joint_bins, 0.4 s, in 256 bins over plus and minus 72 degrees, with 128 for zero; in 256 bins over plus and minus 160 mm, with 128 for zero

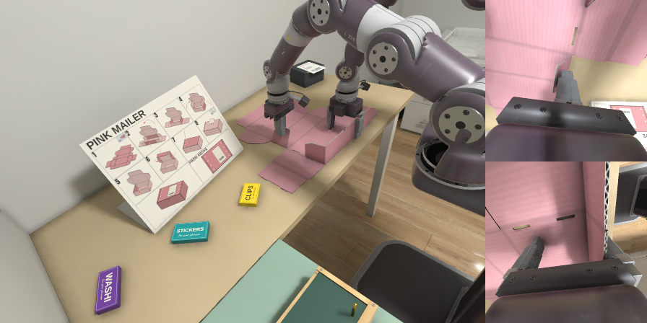R joints -18 48 14 102 1 18 -73, 419 -73 16, -2 0 -100, -100 0 2, 93. L joints -10 65 -9 82 -1 41 12, 553 107 59, 0 1 -100, -3 100 1, 0. Torso joints 694. Base. Camera 12 692 605, 62 -46 -64, -68 -72 -15

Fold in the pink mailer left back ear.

128 128 128 128 128 128 128 255 123 135 129 122 128 126 133 0 128 128 128 128
